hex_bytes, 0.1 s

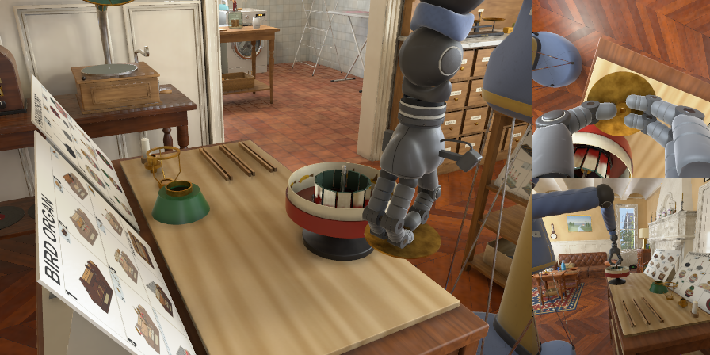R 207 362 581, -1 100 -1, -73 -1 -69, 11, tips 0 -18 158, 15 16 160, -15 15 160. Camera 493, 0 42 91, 100 0 0

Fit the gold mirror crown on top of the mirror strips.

7927C078D80A80265DFFF800800800800800800800800800
